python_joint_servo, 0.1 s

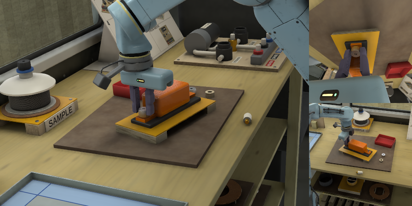R joints -26 32 -46 96 5 74 48, 564 -47 928, 1 0 -100, 99 -11 1, 23. Torso joints 394. Camera 96 807 1331, 42 -83 -38, -90 -43 -6
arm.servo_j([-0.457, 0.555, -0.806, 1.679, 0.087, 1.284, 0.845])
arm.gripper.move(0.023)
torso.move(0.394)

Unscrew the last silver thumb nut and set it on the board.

arm.servo_j([-0.403, 0.523, -0.704, 1.683, 0.034, 1.258, 0.586])
arm.gripper.move(0.017)
